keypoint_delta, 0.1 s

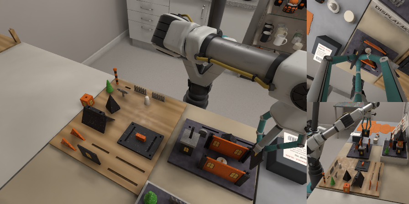R 309 454 250, 5 100 7, -90 2 44, 1, tips 0 -11 198, 6 3 198, -3 3 198. Base. Camera 651, 1 74 68, 100 -1 0

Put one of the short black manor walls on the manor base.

R501510500506499497497500500t500513496i485491493m516489492 B500500500
